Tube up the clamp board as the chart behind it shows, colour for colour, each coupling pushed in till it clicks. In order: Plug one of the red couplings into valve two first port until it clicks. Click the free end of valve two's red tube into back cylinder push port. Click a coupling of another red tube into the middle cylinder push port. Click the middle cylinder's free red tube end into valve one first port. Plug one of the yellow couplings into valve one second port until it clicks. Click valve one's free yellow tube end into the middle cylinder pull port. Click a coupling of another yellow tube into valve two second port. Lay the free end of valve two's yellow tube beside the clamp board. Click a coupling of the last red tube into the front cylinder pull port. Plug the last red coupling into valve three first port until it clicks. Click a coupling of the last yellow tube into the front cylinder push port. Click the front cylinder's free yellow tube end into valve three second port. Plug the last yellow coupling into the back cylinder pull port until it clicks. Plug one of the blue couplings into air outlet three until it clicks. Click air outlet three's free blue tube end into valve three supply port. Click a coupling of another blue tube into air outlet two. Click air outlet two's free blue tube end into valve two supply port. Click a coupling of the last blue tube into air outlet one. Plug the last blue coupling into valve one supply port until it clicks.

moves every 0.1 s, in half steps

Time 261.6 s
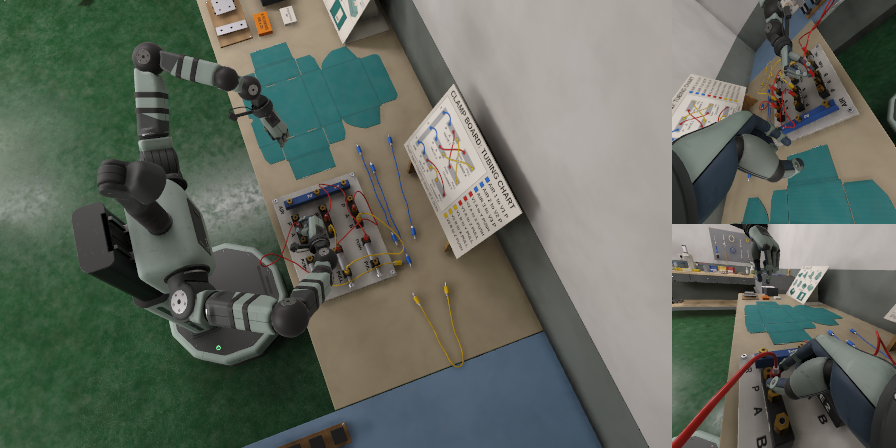C570 R456879391436571529533491594003t513528605i513550607m506538555r492535549e459802306 L438854453500600500428500569013t512478604i513443606m506463562r492466555e355793486

R497508502487500499500
R497508502
R497508502497500499500
R499508498
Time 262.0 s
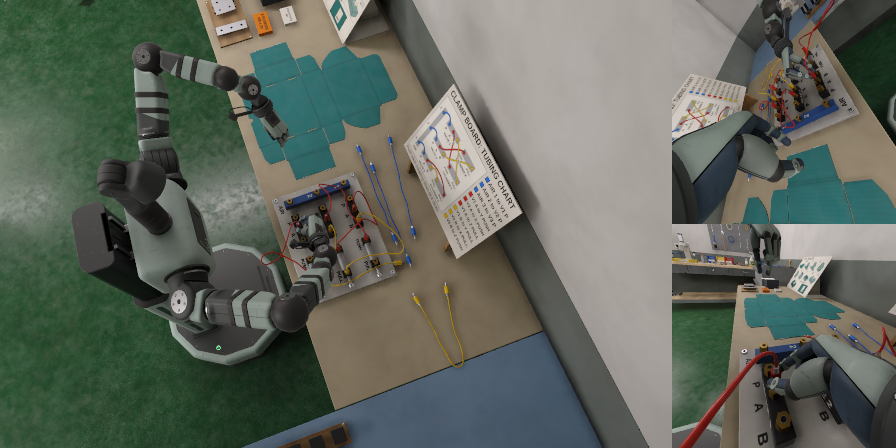C570 R456881392436573525533496594003t512529605i513550607m506538555r492535549e459800309 L438854454500600500428500569013t512478604i513443606m506463562r492466555e355793486

R499506498
R499506498t501509497i502489496
Rt500511497i502488496r500500499
Rt499512496i502487495m500500499r500501499
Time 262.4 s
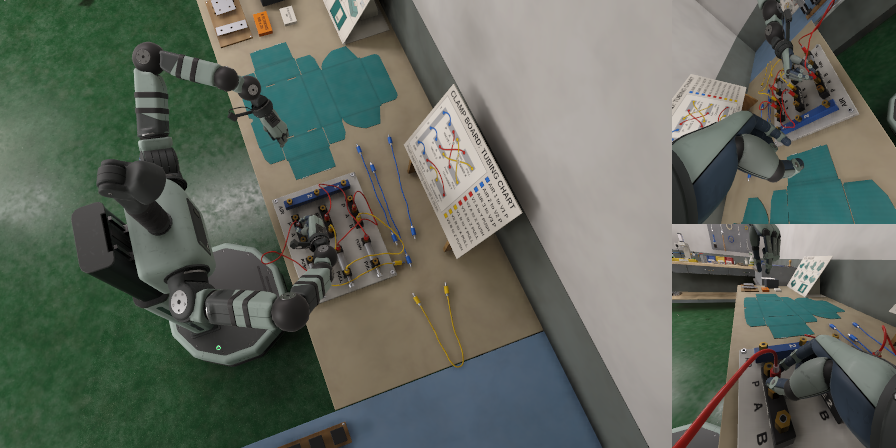C570 R456882392436573525533496594003t514528605i513550606m506538555r492535549e460801309 L438854453500600500428500569013t512478604i513443606m506463562r492466555e355793486

Rt499514495i502486495r500501498
R498502497t500517494i503484494m500500498
R499498498i503483494
R499494498
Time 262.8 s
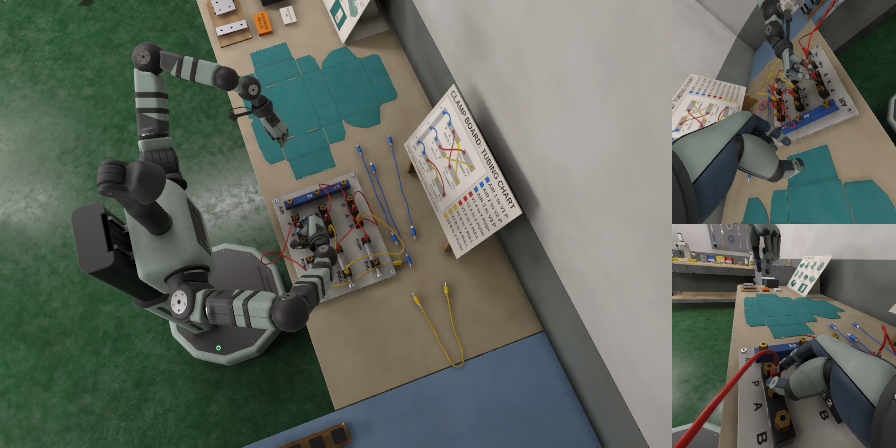C570 R456882392436573525533497594002t513529605i514550606m506538553r492536547e460801309 L438854453500600500428500569013t512478604i513443606m506463562r492466555e355793486

R497490499
R497492499t500512496i502487495
R497494499t500508498i501491497
Rt501508498m500500501r500500501
